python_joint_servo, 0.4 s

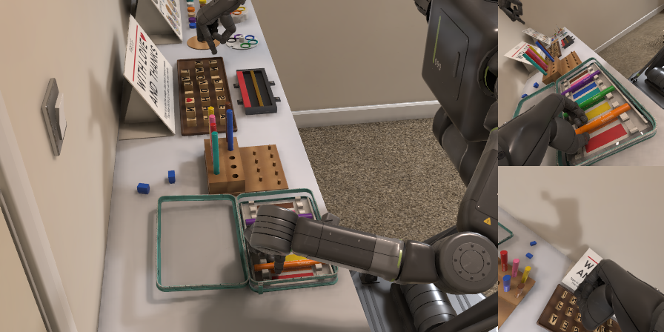R joints 122 50 -118 98 -100 56 -130, 564 -252 252, 0 0 -100, 100 5 0, 0, tips 21 44 80, 18 47 124, 6 44 75, -10 40 67, -22 39 60. L joints 41 42 -33 81 87 -86 -64, 464 253 25, -9 -1 -100, -10 99 0, 16, tips 13 -31 125, 24 -62 126, 6 -62 126, -11 -43 56, -22 -42 51. Torso joints 279. Base. Camera 573 1014 851, -6 -79 -61, -100 8 -1
right.servo_j([2.136, 0.874, -2.059, 1.718, -1.744, 0.981, -2.270])
right.gripper.move(0.000)
right.move_thumb(0.021, 0.044, 0.080)
right.move_index(0.018, 0.047, 0.124)
right.move_middle(0.006, 0.044, 0.075)
right.move_ring(-0.010, 0.040, 0.067)
right.move_little(-0.022, 0.039, 0.060)
left.servo_j([0.712, 0.735, -0.574, 1.414, 1.526, -1.508, -1.112])
left.gripper.move(0.016)
left.move_thumb(0.013, -0.031, 0.125)
left.move_index(0.024, -0.062, 0.126)
left.move_middle(0.006, -0.062, 0.126)
left.move_ring(-0.011, -0.043, 0.056)
left.move_little(-0.022, -0.042, 0.051)
torso.move(0.279)
base.move(0.000, 0.000, 0.000)

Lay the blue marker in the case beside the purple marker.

right.move_thumb(0.021, 0.045, 0.080)
right.move_index(0.017, 0.048, 0.124)
right.move_middle(0.006, 0.044, 0.074)
left.servo_j([0.741, 0.753, -0.557, 1.500, 1.533, -1.531, -1.038])
left.gripper.move(0.019)
left.move_thumb(0.015, -0.029, 0.125)
left.move_index(0.024, -0.064, 0.126)
left.move_middle(0.006, -0.065, 0.126)
left.move_ring(-0.010, -0.041, 0.061)
left.move_little(-0.021, -0.040, 0.058)
